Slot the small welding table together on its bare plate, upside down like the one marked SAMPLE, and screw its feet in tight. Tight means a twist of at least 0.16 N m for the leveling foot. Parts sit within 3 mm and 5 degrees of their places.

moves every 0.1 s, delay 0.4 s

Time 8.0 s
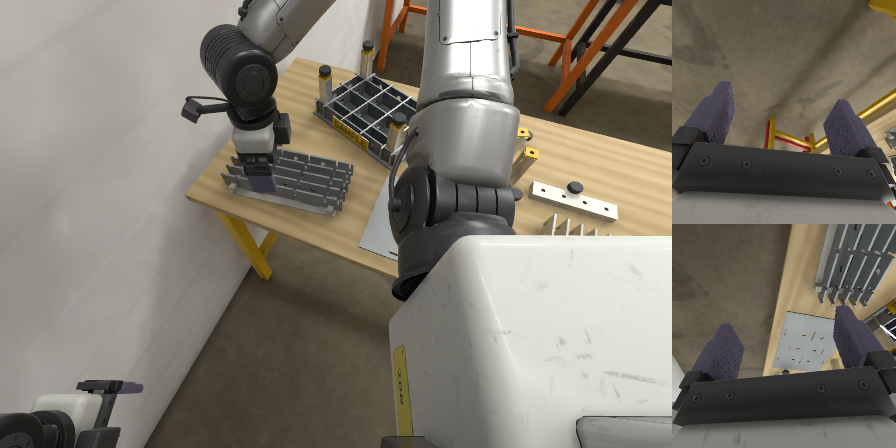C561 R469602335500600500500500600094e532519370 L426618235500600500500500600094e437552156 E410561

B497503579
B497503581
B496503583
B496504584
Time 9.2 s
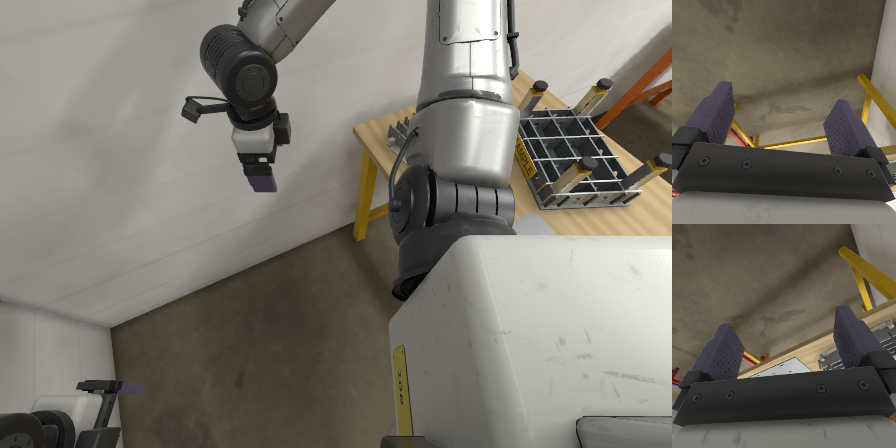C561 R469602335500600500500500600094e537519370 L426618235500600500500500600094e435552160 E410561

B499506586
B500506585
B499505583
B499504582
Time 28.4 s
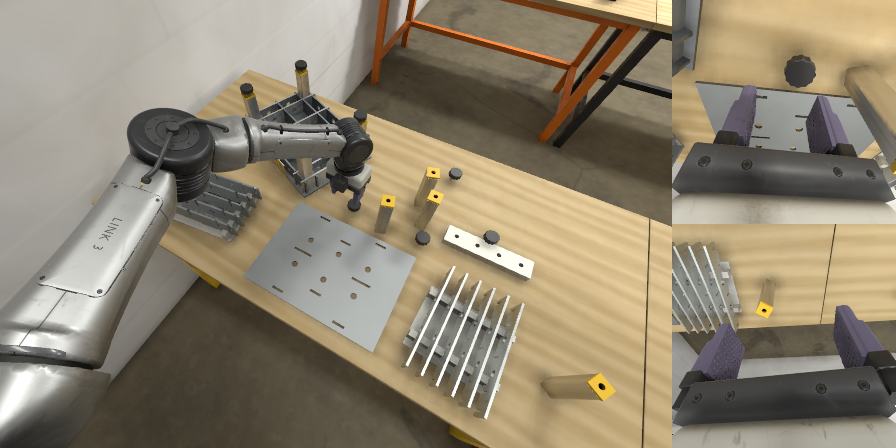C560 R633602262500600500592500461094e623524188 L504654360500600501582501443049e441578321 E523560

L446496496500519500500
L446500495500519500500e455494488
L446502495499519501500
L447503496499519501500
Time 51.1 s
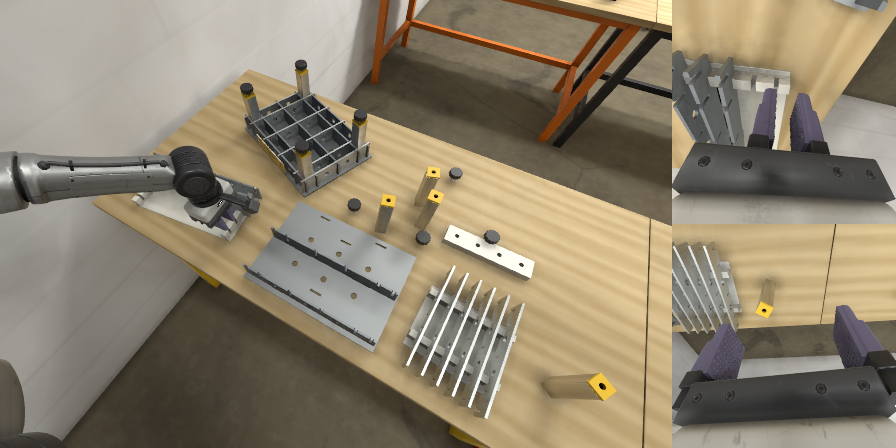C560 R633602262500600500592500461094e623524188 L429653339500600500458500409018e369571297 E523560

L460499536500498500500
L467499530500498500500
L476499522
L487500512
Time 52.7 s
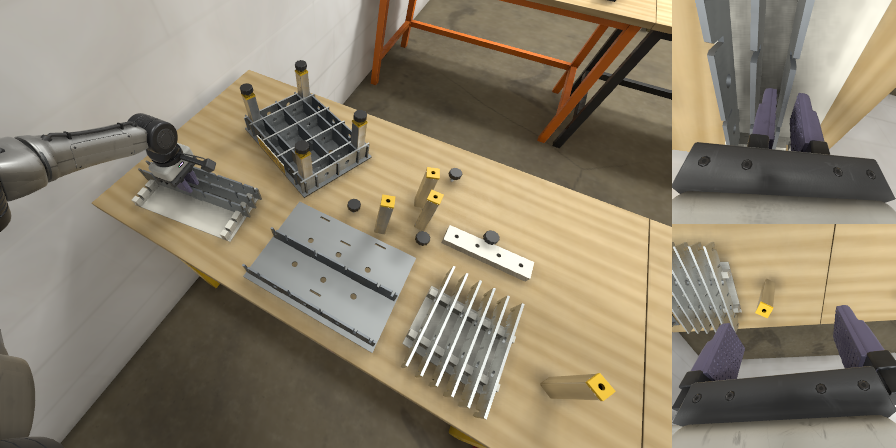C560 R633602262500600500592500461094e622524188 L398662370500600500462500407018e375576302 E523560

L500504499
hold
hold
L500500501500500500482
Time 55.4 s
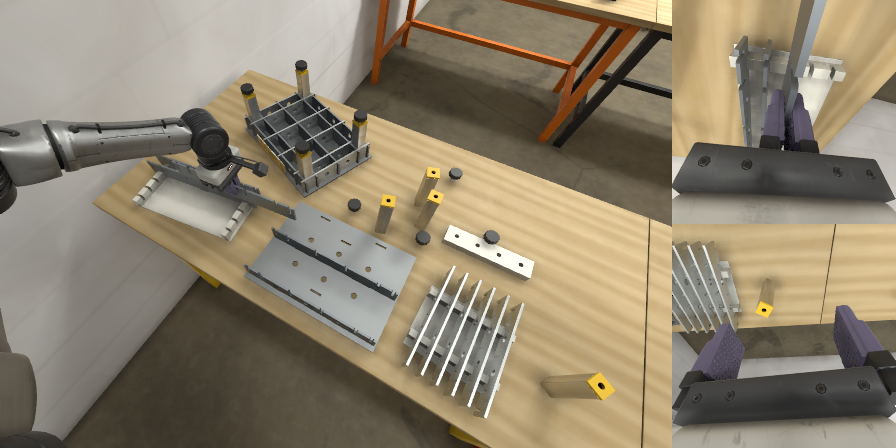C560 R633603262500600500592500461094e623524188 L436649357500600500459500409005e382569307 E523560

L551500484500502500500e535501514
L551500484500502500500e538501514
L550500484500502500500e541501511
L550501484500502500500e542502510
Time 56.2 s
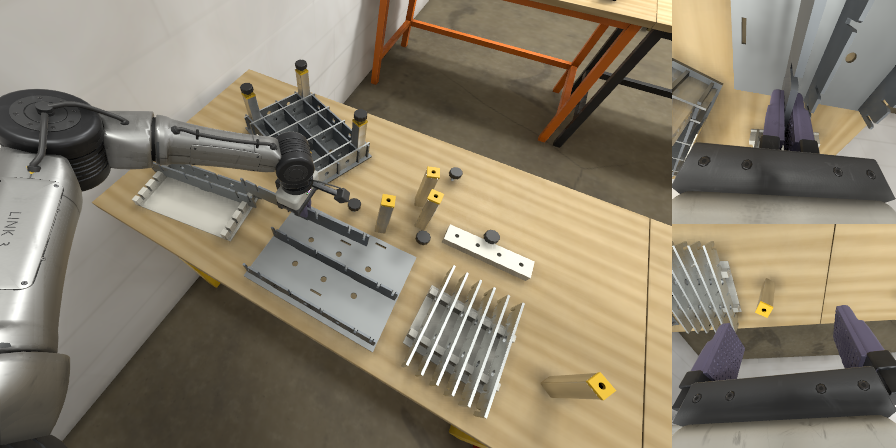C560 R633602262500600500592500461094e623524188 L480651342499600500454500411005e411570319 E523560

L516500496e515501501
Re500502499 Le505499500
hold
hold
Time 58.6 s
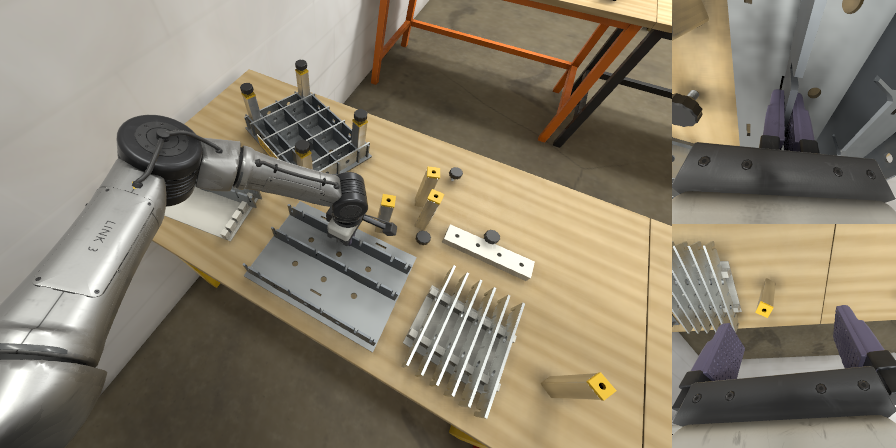C560 R633602262500600500592500461094e623524188 L505668334500600499451500413005e435581321 E523560

hold
L501498501
L500500501
L500501500
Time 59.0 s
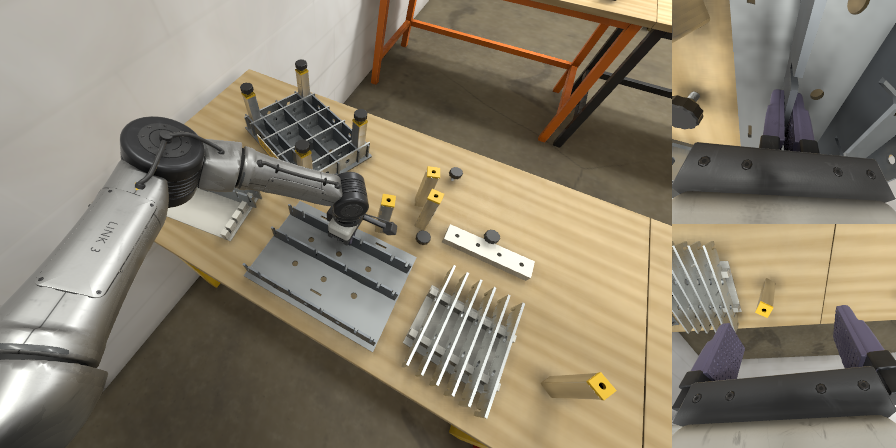C560 R633602262500600500592500461094e623524188 L505669335499600499451499413005e435582321 E523560

hold
hold
L500503500500500500514
L500503500500500500513
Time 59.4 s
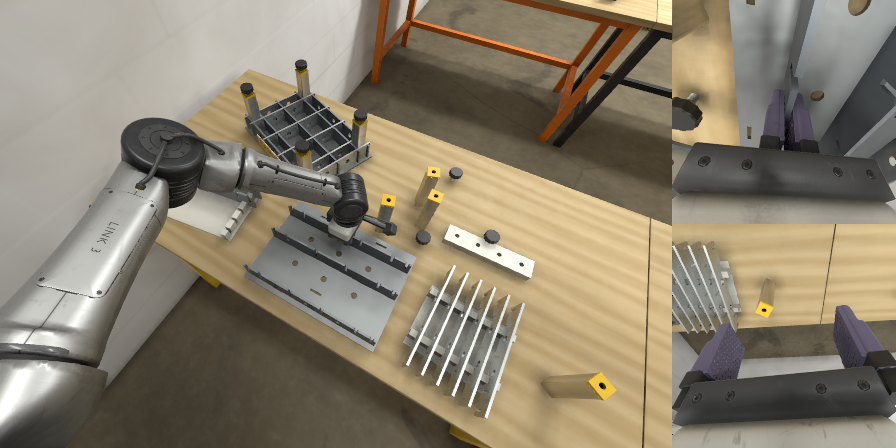C560 R633602262500600500592500461094e623524188 L505669334500600499451499413005e435582321 E523560

hold
hold
L500502500
hold
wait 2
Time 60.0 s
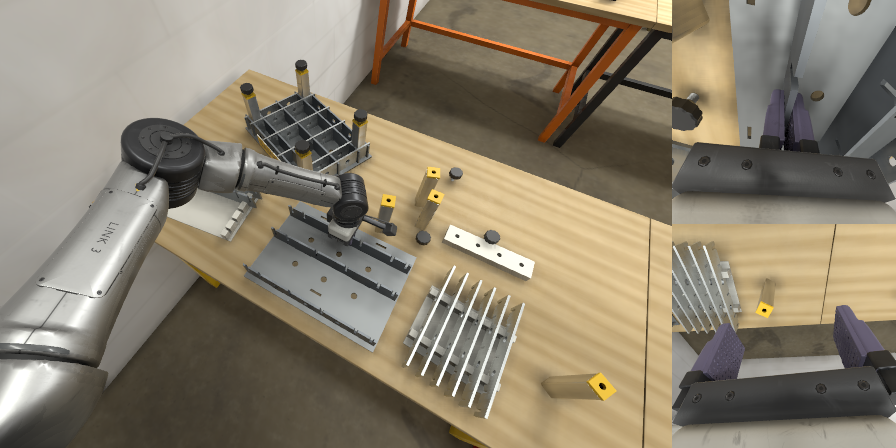C560 R633602262500600500592500461094e623524188 L505669334500600500451500413008e435583320 E523560

L499482500
L496466501
L483462508e477474502
L468471513500499500500e467477500
L456483517500498500500e461487498
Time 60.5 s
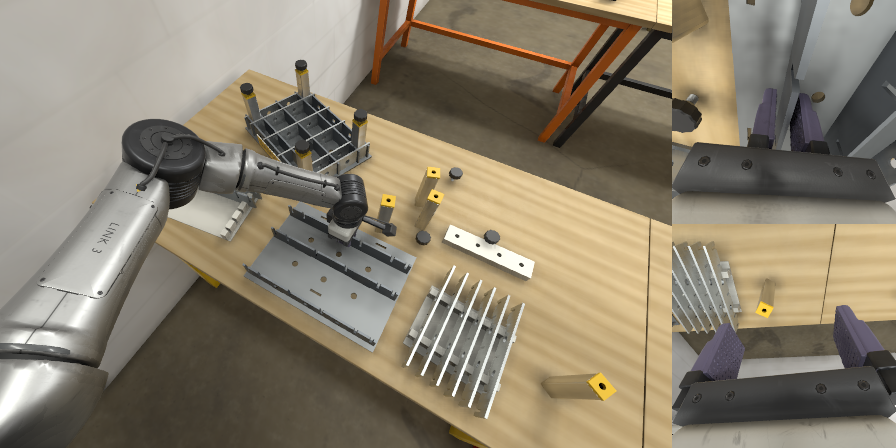C560 R633602262500600500592500461094e623524188 L505669334500600500451500413018e435583320 E523560

Re500501500 L450494518500498501500e458494495
L448499519500498501500e459497493
L448498521500498500500e460495491
L447500520500498500500e460499489
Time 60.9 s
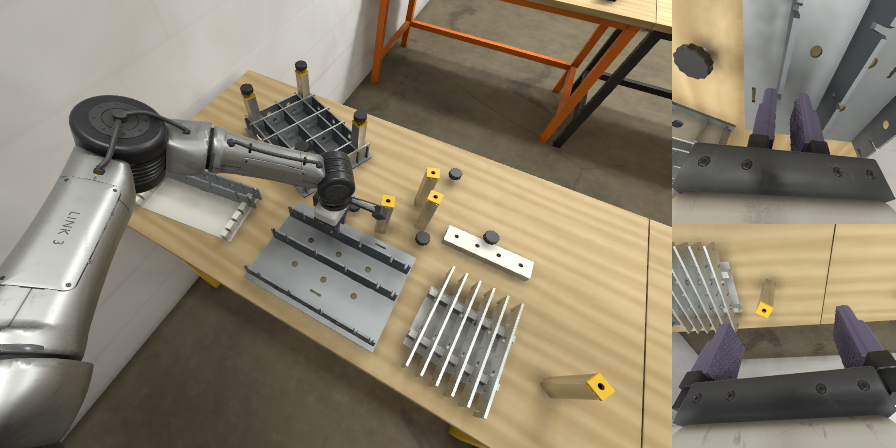C560 R633603262500600500592500461094e623524188 L496655338500600500452500412018e426574321 E523560

L448499520500498500500e465498489
L448500520500498500500e468499488
L449499520500498500500
L448499520500498500500
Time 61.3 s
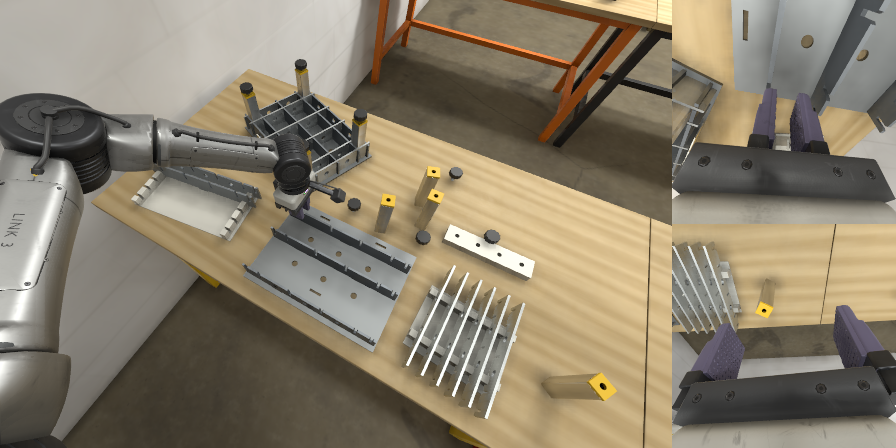C560 R633602262500600500592500461094e623524187 L473654347500600500454500411018e408571318 E523560

L448500520500498500500
L448499520
L448499520500498501500e481500489
L448499520e485499491
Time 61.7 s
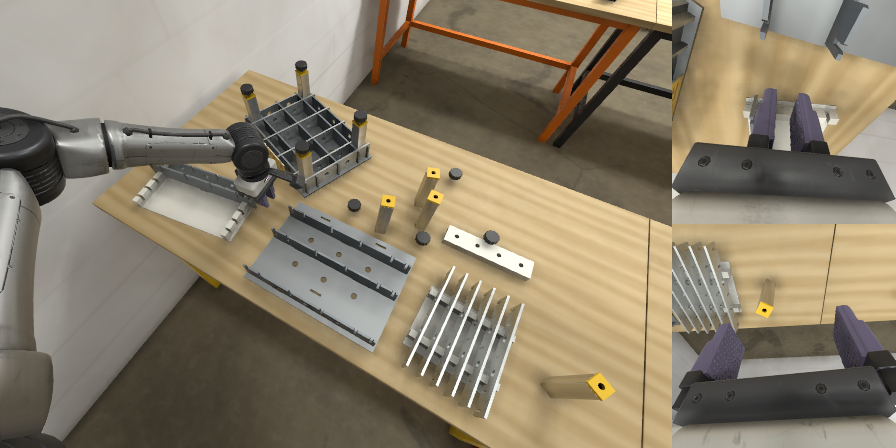C560 R633603262500600500592500461094e623524188 L451654355500600500457500410018e393571313 E523560

L448499520500498500500e486499490
L448499520500498500500
L450499519500498500500
L458499516500498500500
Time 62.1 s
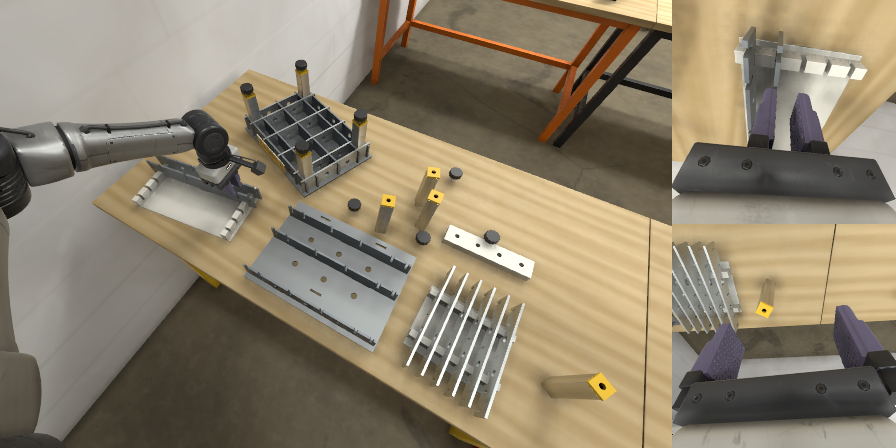C560 R633602262500600500592500461094e623524188 L428653364500600500459500409018e383571307 E523560

L469499512
L484500507
hold
hold
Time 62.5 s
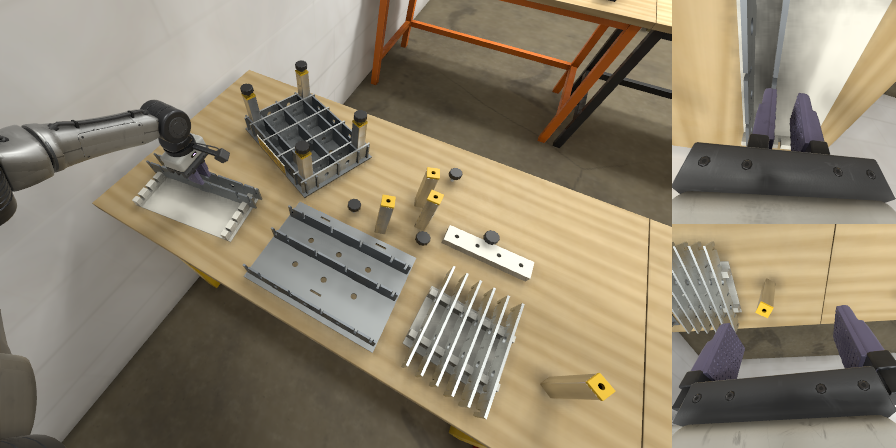C560 R633603262500600500592500461094e623524188 L406653372500600499462500408018e378573304 E523560

hold
L500500500
hold
hold
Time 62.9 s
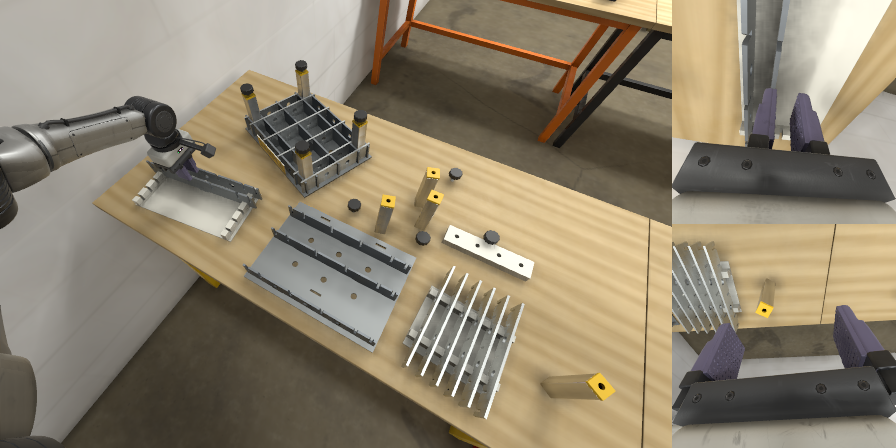C560 R633603262500600500592500461094e623524188 L400653375500600499462500407018e377574303 E523560

L502511505
L504522510
L504526508
L501524503
L499519500e508507504
L499514499
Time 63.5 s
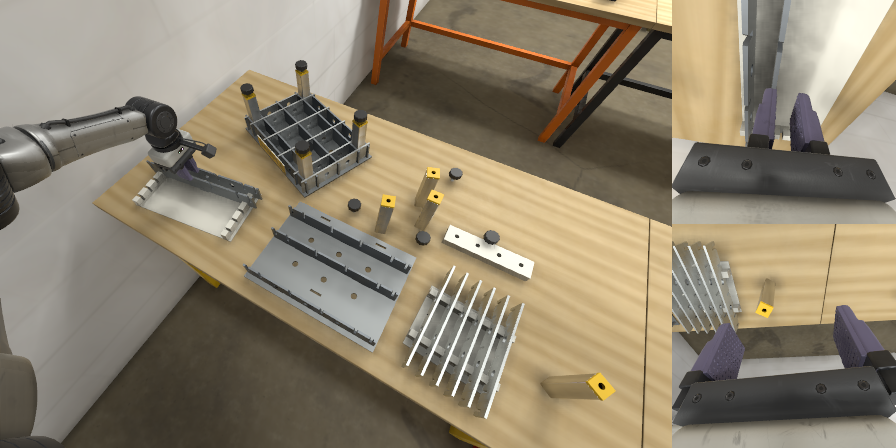C560 R633603262500600500592500461094e623524188 L400655375500600500463500407018e379575304 E523560

L500509500
L500507500
hold
L500501500
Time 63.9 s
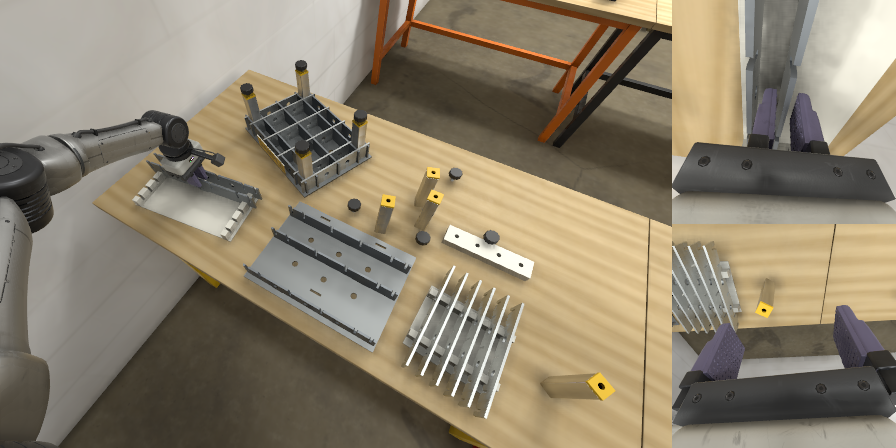C560 R633603262500600500592500461094e623524188 L401664377500600499462500407018e384581307 E523560

L500500500500500500482
hold
hold
hold
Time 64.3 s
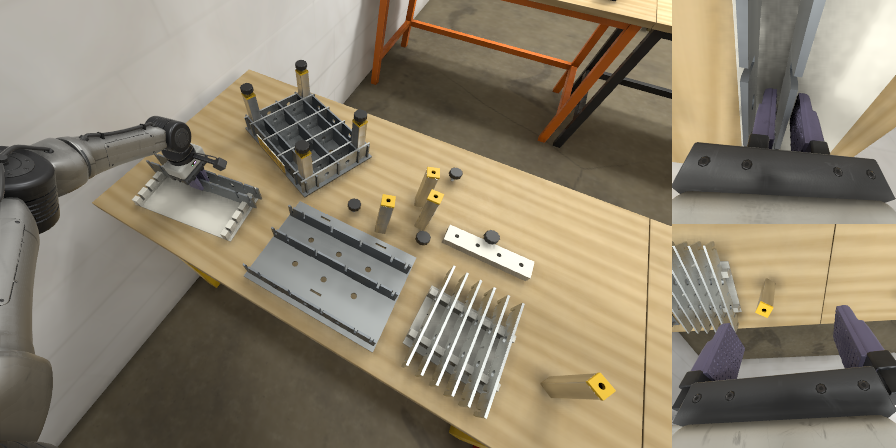C560 R633603262500600500592500461094e623524188 L401668377500600500462500407018e385582308 E523560

hold
hold
hold
hold
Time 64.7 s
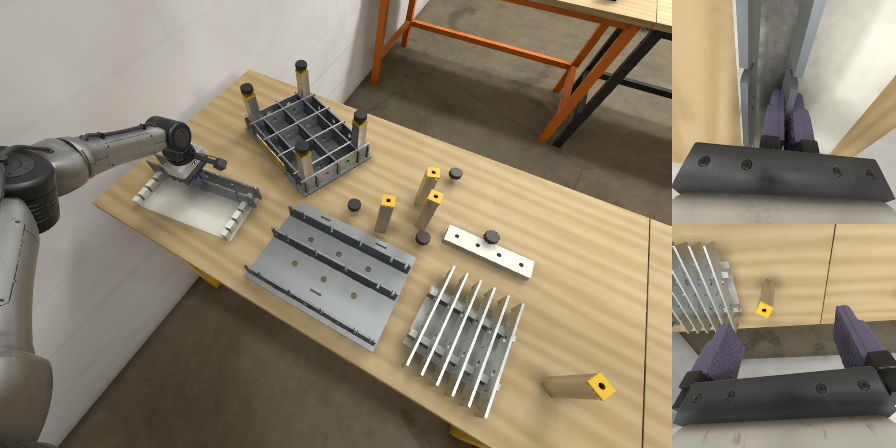C560 R633603262500600500592500461094e623524188 L401668377500600500462500407005e385582308 E523560

L500483500
L500465499
L503452498
L509451493
L523466481500501500500e483478489
L535485470e486485490
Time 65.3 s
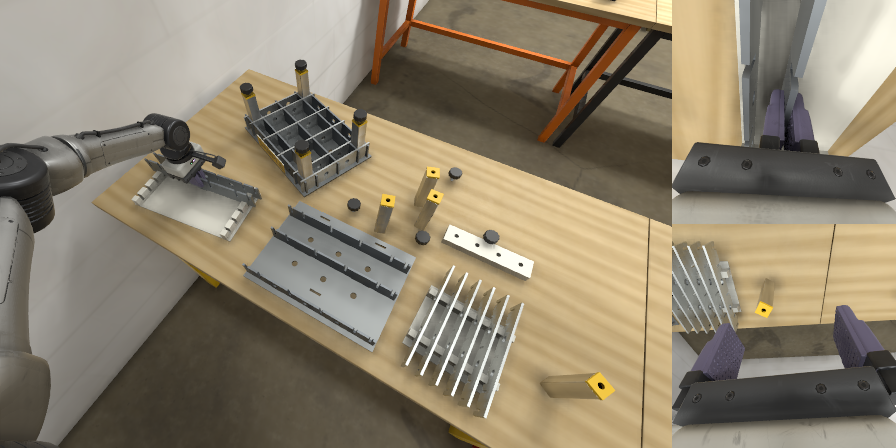C560 R633602262500600500592500461094e623524188 L401664377500600500463500407005e384581307 E523560

L541498464500502499500e491493495
L541501464500502499500e495498496
L541500464500502499500e498498499
L541499465499502500500e501498502
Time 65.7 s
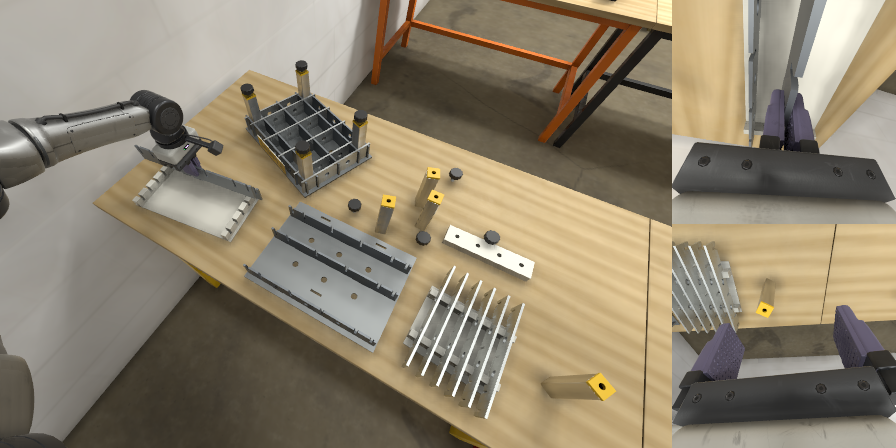C560 R633603262500600500592500461094e623524188 L408648371499600500462500408005e377572303 E523560

L541500464499502500500e505499504
L541501464500502499500e507500506
L541501464500502499500e510499508
L541500464499503499500e514500511
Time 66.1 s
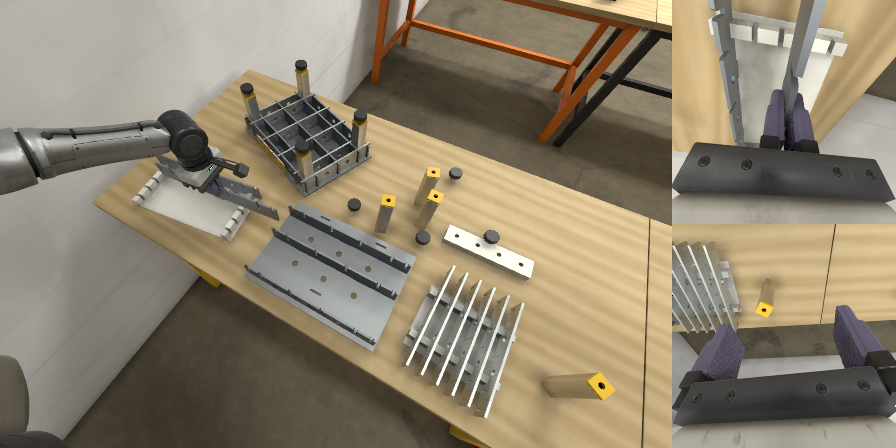C560 R633603262500600500592500461094e623524188 L425649355500600500460500408005e374570301 E523560

L541500464e517500513
L540501464500502500500e522500513
L540501464500502500500e525501516
L540501465500502500500e529501516
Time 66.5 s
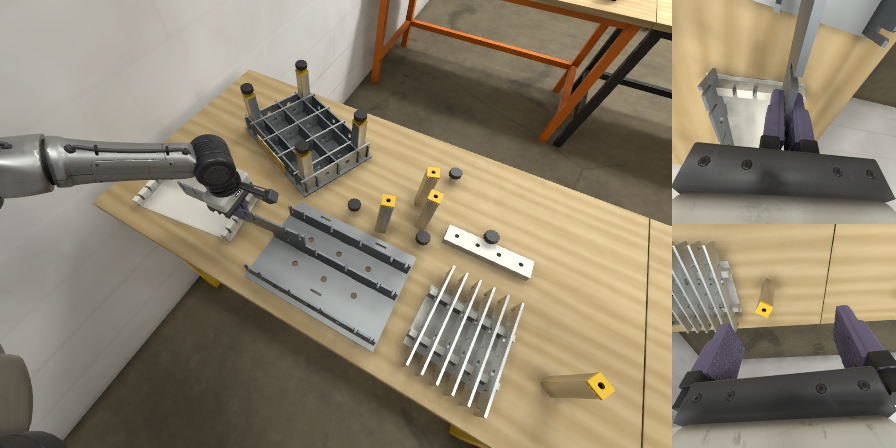C560 R633603262500600500592500461094e623524188 L443650340500600500457500410005e377569303 E523560

L540500465500502499500
L540500464499503499500
L540500464499503500500
L539501465
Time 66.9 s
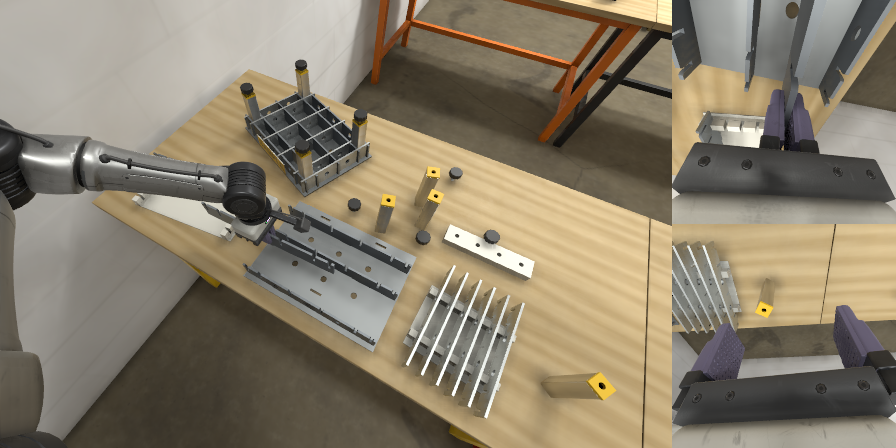C560 R633602262500600500592500461094e623524188 L460651324499600500455500411005e386569309 E523560

Re500499500 L533500471500502499500e537504511
L524500479
L512499489
hold
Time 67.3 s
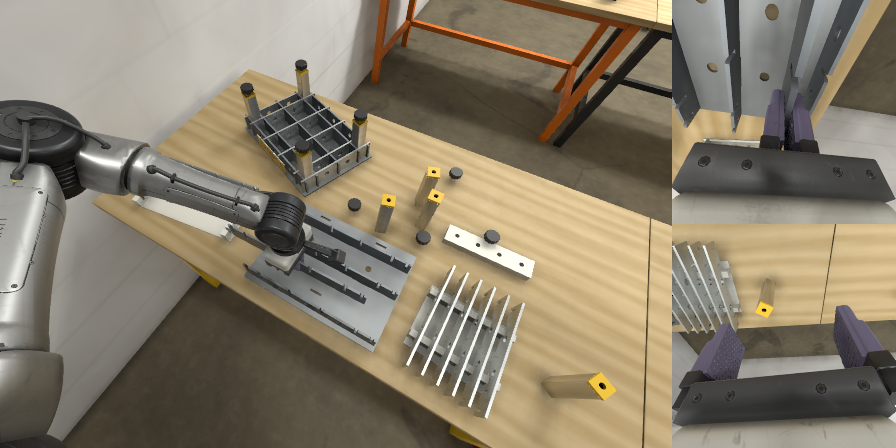C560 R633602262500600500592500461094e623524188 L477652308499600500452500412005e401572316 E523560

hold
hold
hold
hold
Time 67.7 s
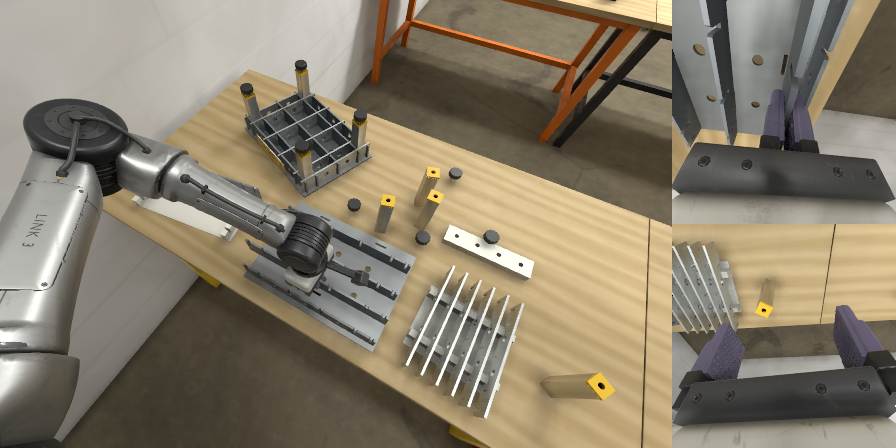C560 R633603262500600500592500461094e623524188 L486653300500600500451500413005e413574319 E523560

L499513500
L499528500
L499530499
L500521499
L500513501
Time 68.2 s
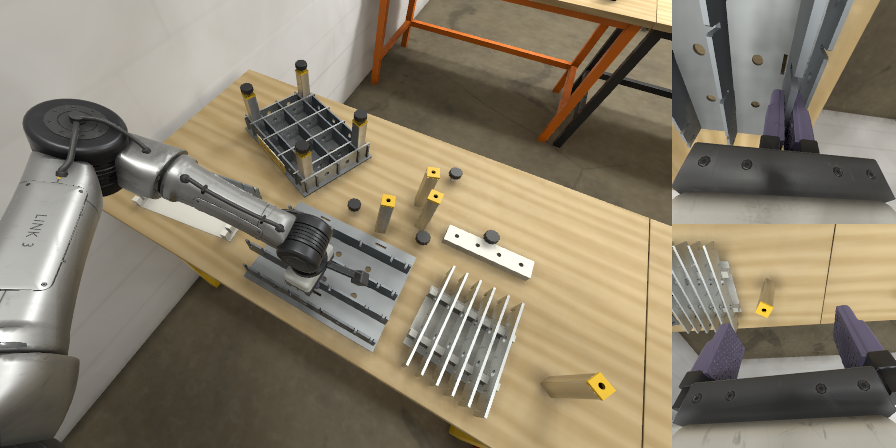C560 R633603262500600500592500461094e623524188 L486653301500600500451500413005e413574319 E523560

L500509501
L500505500
L500502500
L500500501
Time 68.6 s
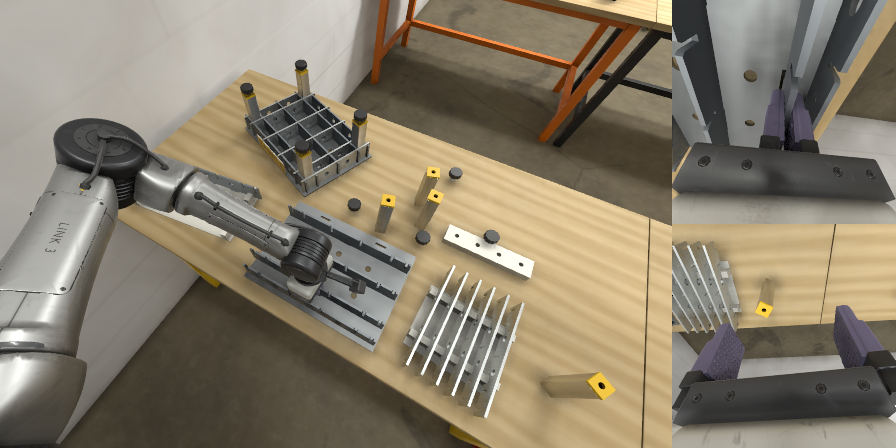C560 R633603262500600500592500461094e623524188 L486665300500600500451500413005e415581319 E523560

L500500501
L500500502
L501500503
L502500504
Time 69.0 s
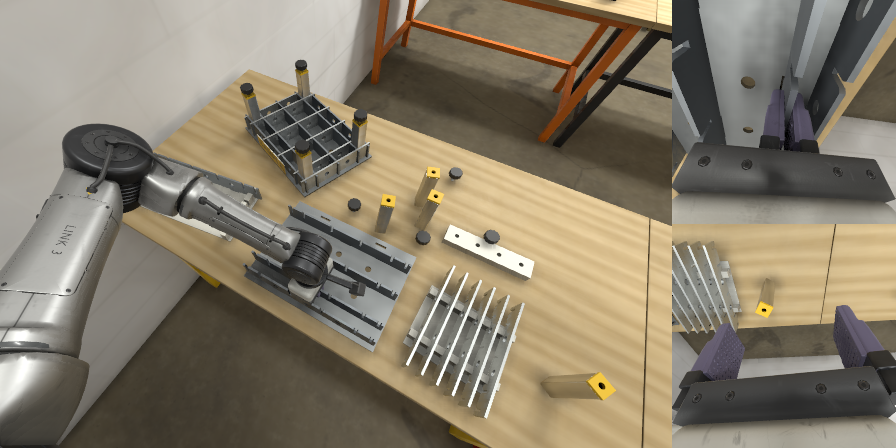C560 R633603262500600500592500461094e623524188 L486668300500600500451500413005e416583319 E523560

L502500504
L501499503
L500499502
L500500501
L500501501
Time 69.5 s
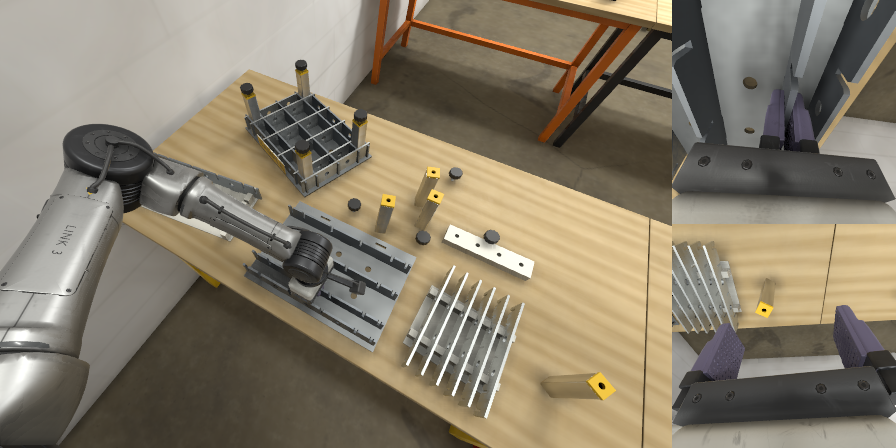C560 R633603262500600500592500461094e623524188 L486668301500600499451499413005e416584319 E523560

hold
L500500501
hold
hold
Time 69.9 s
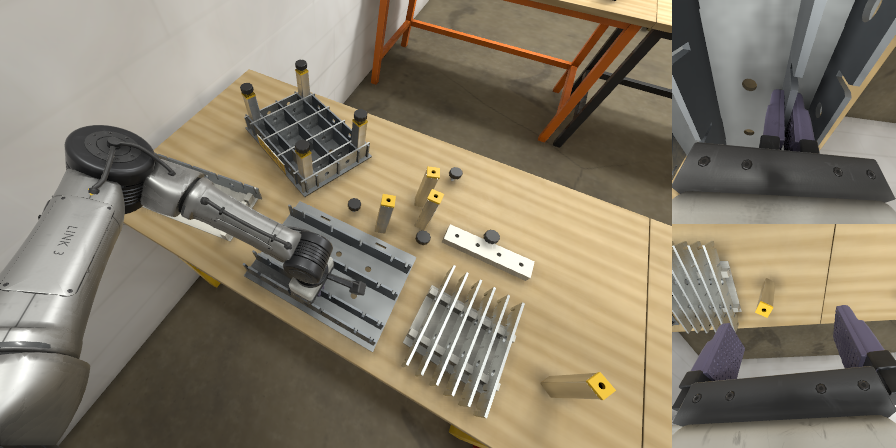C560 R633603262500600500592500461094e623524188 L486669301500600500451500413005e416584319 E523560

L500502501500500501514
L500502501500500501513
hold
L500501500501501500500
L499500499e502496501
L499500499500500500500e502496501
Le501500500
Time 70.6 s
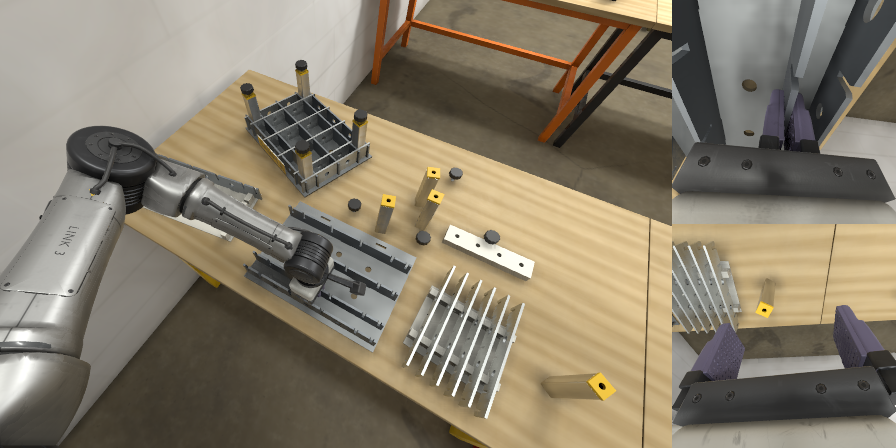C560 R633603262500600500592500461094e623524188 L486670301500600499451499413010e416584319 E523560

hold
hold
L499483501
L497467504
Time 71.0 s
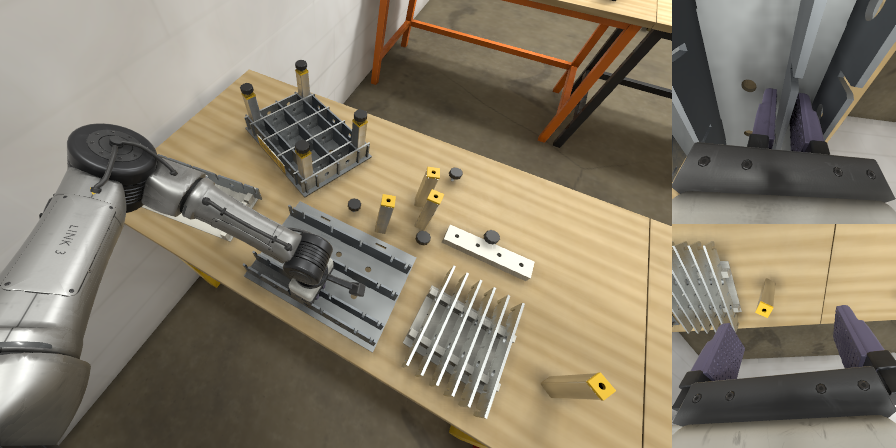C560 R633603262500600500592500461094e623524188 L486670301500600500450500413018e417583319 E523560

L486465514500499500500
L474474524
L465485532500499500500e462482490
L462494536500498500500
